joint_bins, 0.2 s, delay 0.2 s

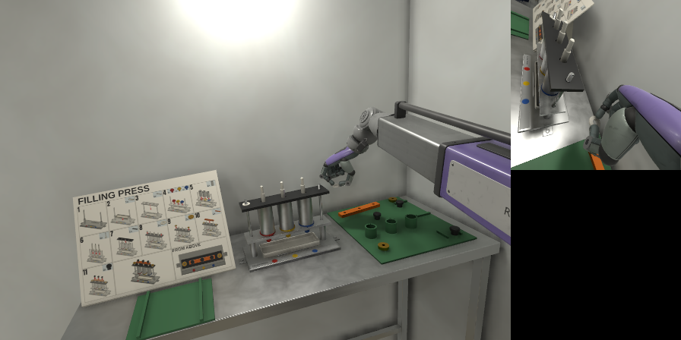R joints 7 95 222 32 -76 -57, 802 8 1017, -3 3 -100, 68 74 0, 0, tips 18 33 104, 18 62 105, 7 33 72, -8 29 67, -17 31 59. Torso joints 650. Base. Camera 8 356 1366, 95 -12 -29, -16 -98 -14

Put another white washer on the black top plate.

119 133 112 117 135 159 0 128 128 128 128 128 128 128 128 128 128 128 128 128 128 128 128 128 128 128
